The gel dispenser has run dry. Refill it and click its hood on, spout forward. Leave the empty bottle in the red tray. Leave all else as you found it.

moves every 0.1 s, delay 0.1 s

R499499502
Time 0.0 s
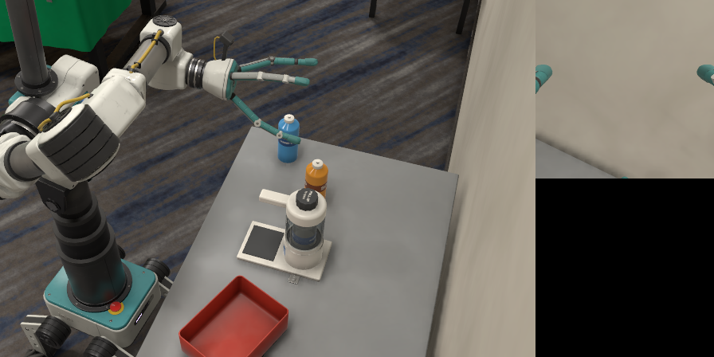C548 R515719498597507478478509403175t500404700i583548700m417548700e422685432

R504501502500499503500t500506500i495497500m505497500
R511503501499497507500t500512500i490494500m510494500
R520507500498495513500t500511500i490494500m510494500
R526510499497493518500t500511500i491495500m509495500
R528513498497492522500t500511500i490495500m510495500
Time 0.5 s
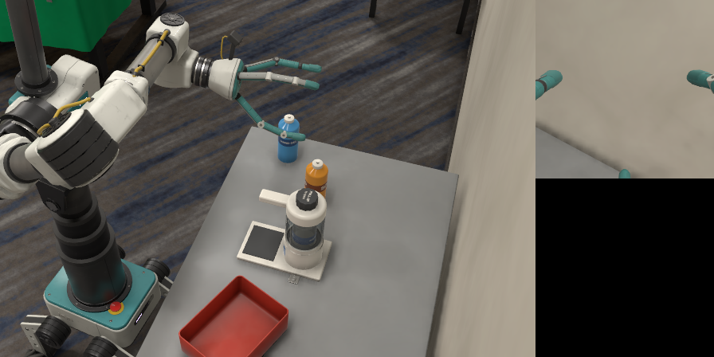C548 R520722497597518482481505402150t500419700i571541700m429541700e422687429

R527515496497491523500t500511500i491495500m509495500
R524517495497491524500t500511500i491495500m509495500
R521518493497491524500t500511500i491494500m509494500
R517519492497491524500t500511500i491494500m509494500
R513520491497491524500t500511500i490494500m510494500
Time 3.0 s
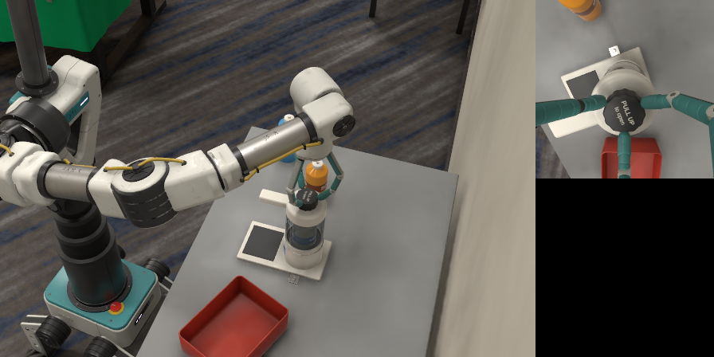C548 R519778482500600500536500407051t500468699i527515699m473515699e444719434

Rt500504500i501501500m499501500
Rt500505500i501501500m499501500
Rt500513497i483490496m517491496
Rt500527491i465480487m535480487
Rt500538484i454473477m547473477
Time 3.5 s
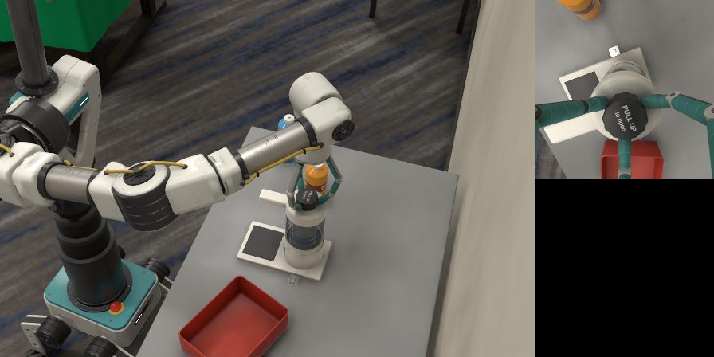C548 R519779482500600500536500407041t500474699i523513699m476514699e444720434

R500497501t500536486i457475479m544474479
R500493500t500534487m543475480
R499491501m544474479
R499487502i457473479
R499482502
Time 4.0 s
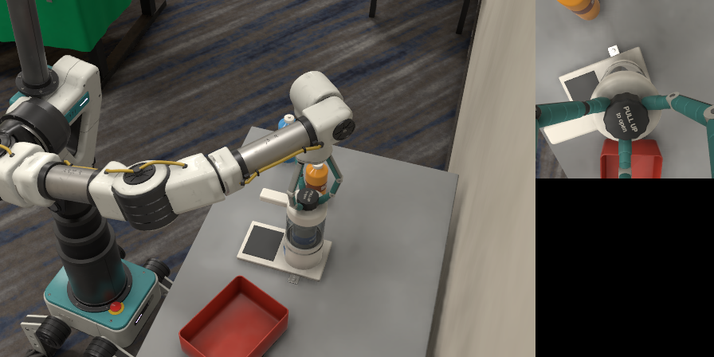C548 R519778481500600500536500407040t500476698i523514699m476514699e444719434

R499476502
R499466502
R499455502
R499449502
R499448502
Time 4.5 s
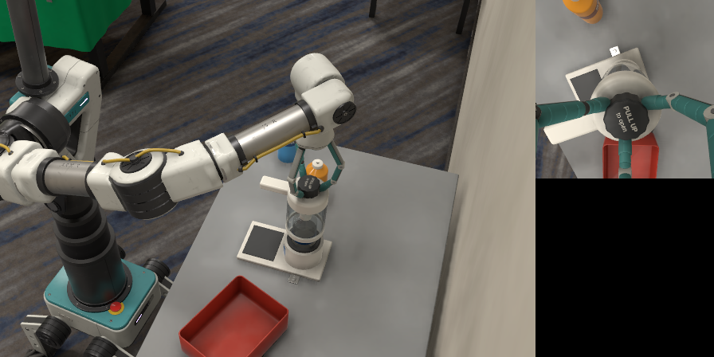C548 R519764482500600500536500407040t500476698i523514699m476514699e444712438

R499454502
R499463502
R499475501
hold
R499493501
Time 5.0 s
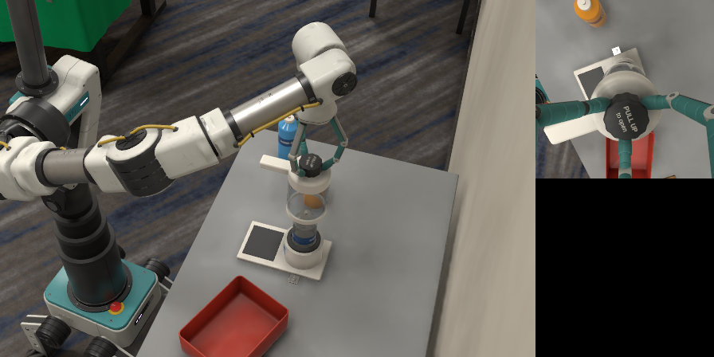C548 R519751482500600500536500407040t500476698i523514699m476514699e443706443

hold
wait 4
Ri457472478m544473478
R498498503
hold
hold
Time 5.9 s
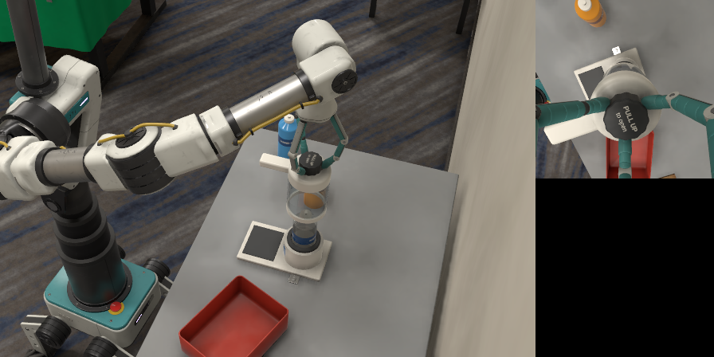C548 R519750482500600500536500407040t500475698i523514699m476514699e443706443

hold
R497497502
R490492507
R480487513e493490495
R464490519e487488484
R450497522499500500500e480484475
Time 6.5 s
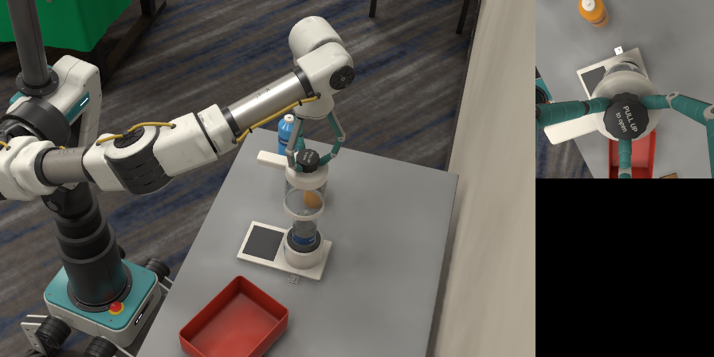C548 R515748484500600500536500407040t500475698i523514699m476514699e441703441

R439509519e476488465
R434516513e475494460
R433524504e474502455
R435529495500501501500
R439534486t500532488
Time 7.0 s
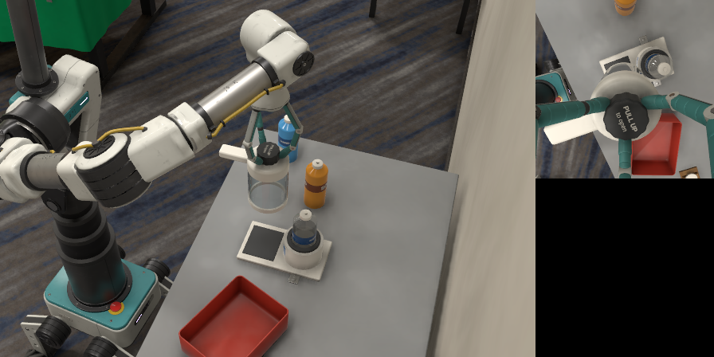C548 R492753489501600499536498407040t500475698i523514699m476514699e430701425

R443537479
R449541473
R455544469500500501500
R462548467t500533488i456473477m544473477
R468551468499500500500e471528461
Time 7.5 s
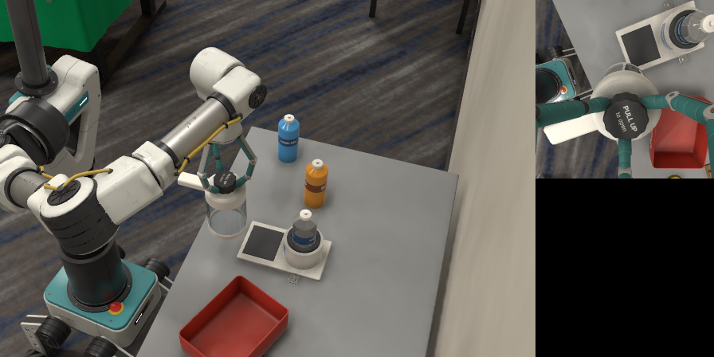C548 R471770480501600499535499406040t500475698i523513699m477514698e418709407

R476553472e477529469
R483552479e483526477
R490545487e492528484
R495535494e497525489
R497526498
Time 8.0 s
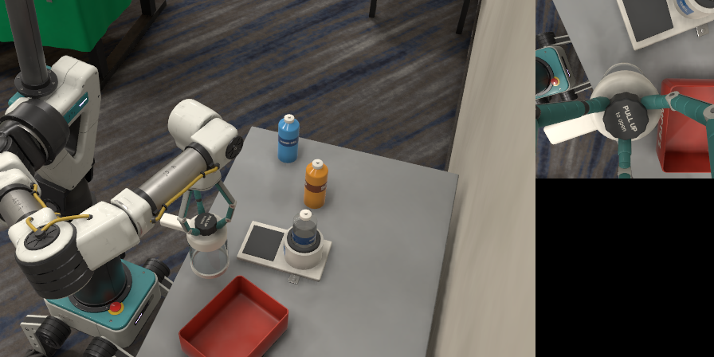C548 R463790470501600498535498406040t500475698i523513698m477514698e412720398

R498518501
R499511501
hold
hold
Rt500534488i455472477m545472477
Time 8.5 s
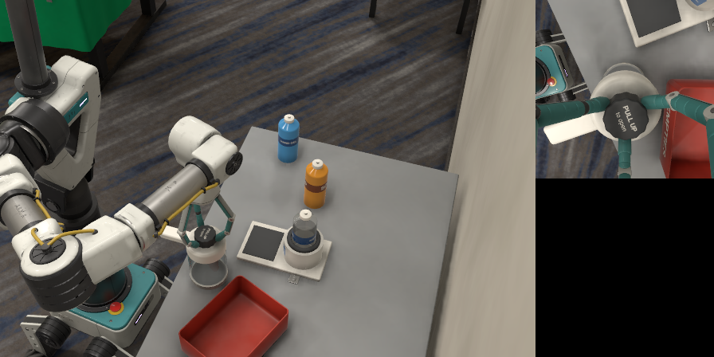C548 R462797469501600498535498406040t500475698i523513698m477514698e413723397

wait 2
Rt500517495i476485491m524485491
Rt500500499i500500501m500500501
Rt500499500i501500500m499500500
R499498502t500499500i501501500m499501500
Rt500499500i501501499m499501499
Rt500498500i501501500m499501500
Rt500493501i506504500m494503500
Rt500493501
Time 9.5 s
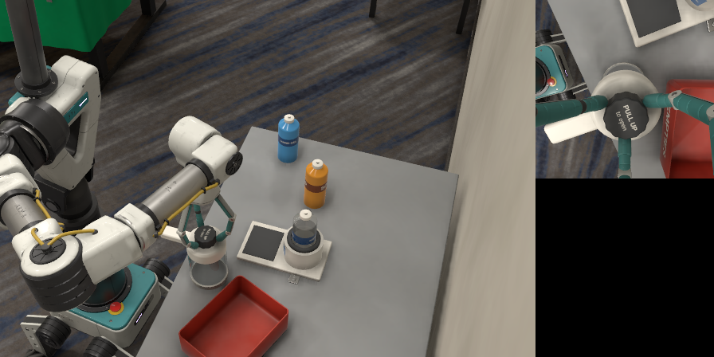C548 R462797469501600498535498406048t500470698i527516699m473515699e413723397

Rt500495501
R500495501t500496500i503501500m497502500
R500484501t500492500i507503500m493504500
R502472502500500499500t500487500i511506500m489507500
R508464505499500495500t500488500i510506500m490506500
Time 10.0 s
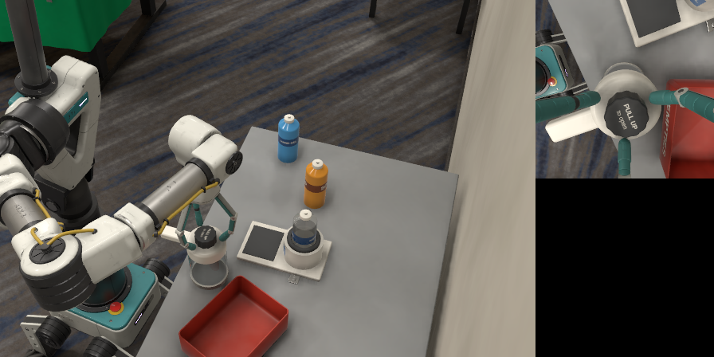C548 R463794469501600498535498406071t500458699i536521699m464521699e412722397

R518465510498501490500
R533475516497501484500
R546484521496501479500e514484517
R554490523496502476500m499500501e516486518
R556489523496502475500e516486519
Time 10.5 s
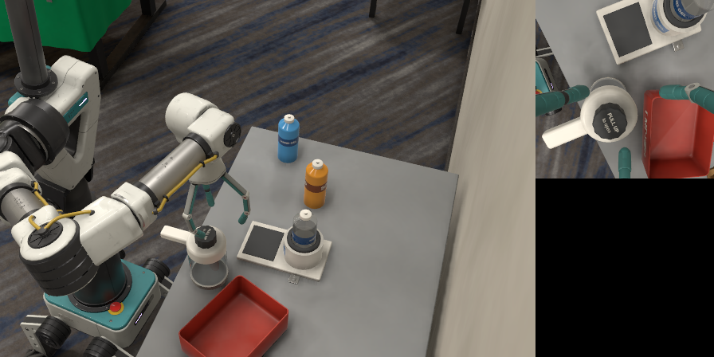C548 R475784473519598494533488406089t500449699i544525699m456525699e417714403

R555487523496501474500e516487520
R555485522496501474500e515488519
R557487521496501473500
R556495518497501474500
R549514513497501477500
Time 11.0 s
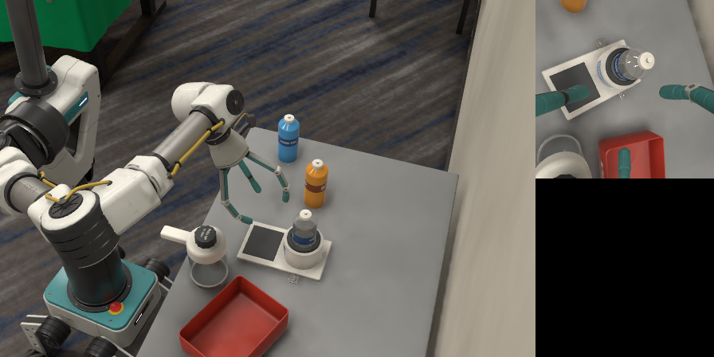C548 R500779481551585488524473407090t500449699i544525699m455525700e424710412

R538531508497501481500t500504501i496498501m503498500
R526542504498501487500t500505501i495497501m504498500
R517544501t500505500m504498500
R512541500t500501500i498499500
R509537500t500506499i493496499m508496499
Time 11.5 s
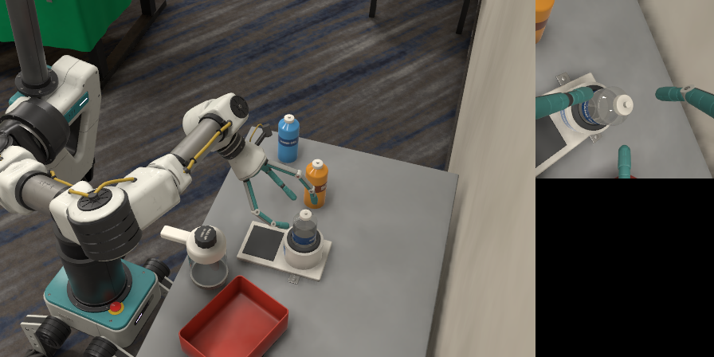C548 R515791482567573484516466408080t500454700i539523700m459523700e431718415

R507530500t500504500i497498500m503499500e507515501
R505524500t500508500i494497500m505497500
Rt500511500i491495500m508495500
R501507501t500502500i496498500m504498500
Rt500507498i490494498m511494498
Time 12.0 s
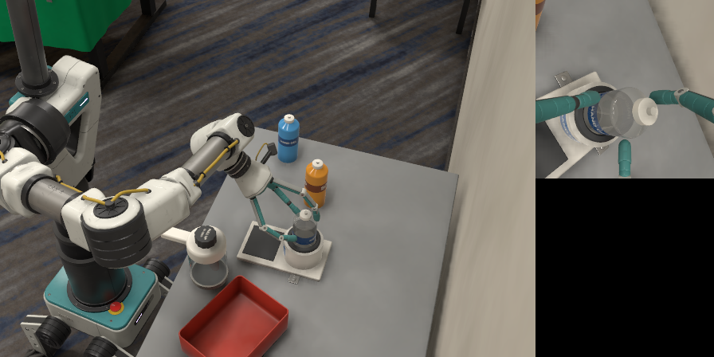C548 R517801482567572484516465408057t500466700i530518700m469518699e434722416

Rt500512497i484490496m515491496
Rt500514497i482489495m516490496
Rt500512498i482490495
R499497501t500511498m515491496
R499488501
R499476501
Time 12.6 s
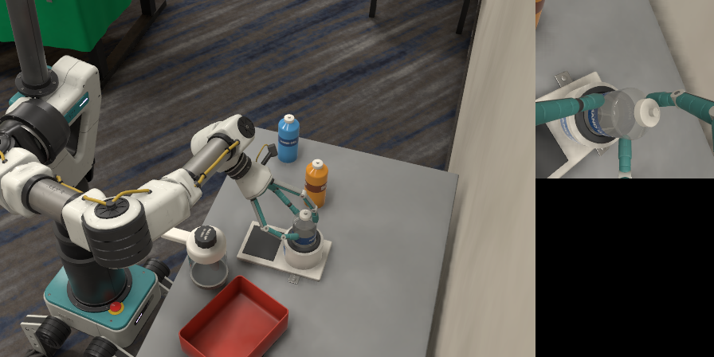C548 R517801482567573484516465408053t500467698i528517699m471516699e433722416

R500462502
R499456502
R500458501
R499466501
R500478501
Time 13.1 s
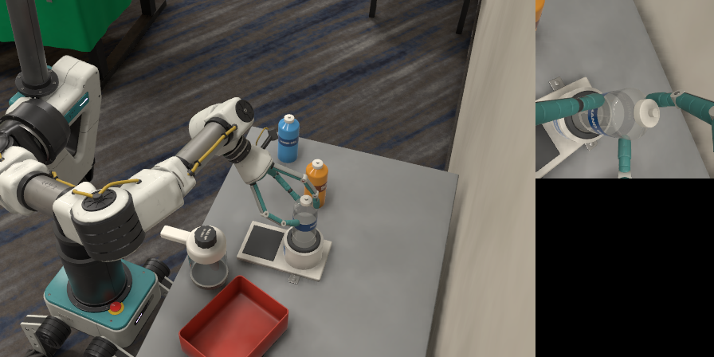C548 R518787482567572484516465408053t500467698i528517699m471516699e430715416

hold
Rm516492496
hold
hold
R492496490500503500500
R485493477500506500500
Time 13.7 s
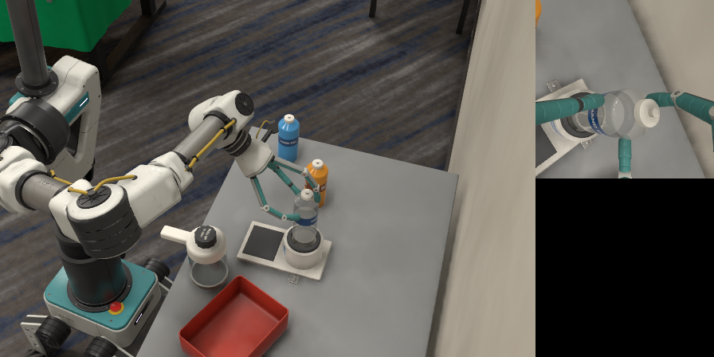C548 R518784482567573484516465408053t500467698i529517699m471517699e429713415

R476490461500511500500e475493477
R469488451500515500500e469492473
R465487444500518500500e466492473
R464488442499520500500e466493474
R464489440499522500500e466495475
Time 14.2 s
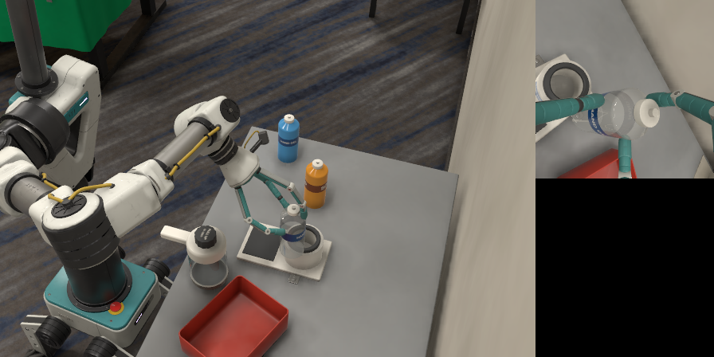C548 R507780464564572473500466406053t500467698i528517699m471517699e417710406

R464490440499523500500e466495477
R464493440500523501500
R464498440500522501500
R466508442500521501500
R468518446499520501500
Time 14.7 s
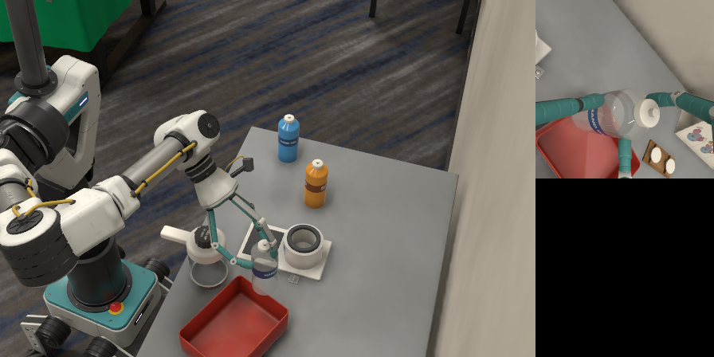C548 R491778438553573456472466410053t500467698i529517699m471517699e404710397

R476532459499516500500
R484542474499512500500m517493496e498521491
R492547488499507500500e507520496
R497547496
R499541500
